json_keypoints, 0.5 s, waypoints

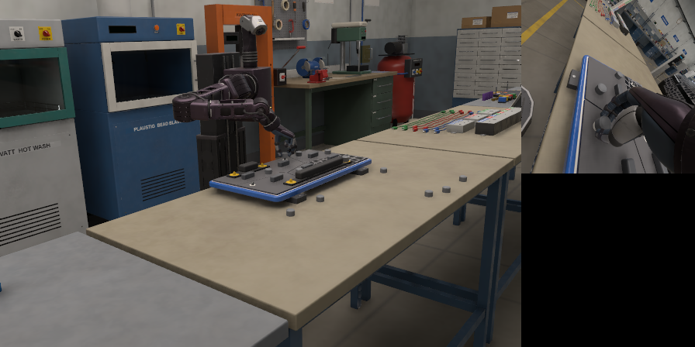R 329 -284 65, 0 0 -100, 70 72 0, 18, tips 13 23 105, 20 54 105, 5 53 105, -9 34 52, -18 33 47. Base. Camera 1048 -1898 468, -44 86 -26, 89 45 -3
{"arm": {"points": [329.5, -284.1, 184.6, 315.8, -297.9, 64.7, 342.2, -270.6, 64.5], "thumb": [12.9, 23.0, 104.6], "index": [20.3, 53.7, 105.4], "middle": [5.4, 53.4, 105.1], "ring": [-8.7, 34.5, 51.8], "little": [-17.6, 33.1, 47.3]}, "base": [0.0, 0.0, 0.000]}

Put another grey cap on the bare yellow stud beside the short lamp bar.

{"arm": {"points": [329.1, -284.6, 175.4, 315.1, -299.0, 55.4, 343.2, -269.8, 55.4], "thumb": [12.9, 20.8, 104.6], "index": [20.3, 55.8, 105.4], "middle": [5.4, 55.4, 105.1], "ring": [-7.9, 33.8, 52.5], "little": [-17.2, 33.0, 47.3]}, "base": [0.0, 0.1, 0.001]}
